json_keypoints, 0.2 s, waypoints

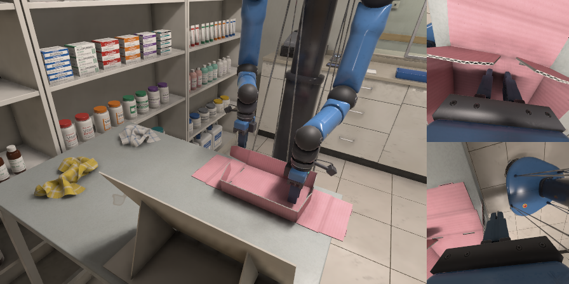R 323 -106 866, 0 0 -100, -100 4 0, 2. L 482 160 835, 0 0 -100, 100 0 0, 26. Base. Camera 1242 257 1439, -76 -41 -50, -50 87 4
{"right": {"points": [323.5, -105.5, 986.4, 334.5, -106.1, 866.4, 312.4, -105.3, 866.4]}, "left": {"points": [481.8, 160.3, 954.8, 504.7, 160.3, 834.9, 459.2, 160.2, 834.8]}, "base": [0.0, 0.0, 0.000]}

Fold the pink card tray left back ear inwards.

{"right": {"points": [326.1, -106.3, 978.9, 339.2, -106.8, 858.9, 313.2, -105.9, 858.9]}, "left": {"points": [482.2, 160.3, 944.9, 504.6, 160.1, 824.8, 459.3, 160.0, 824.9]}, "base": [0.1, -0.1, 0.000]}
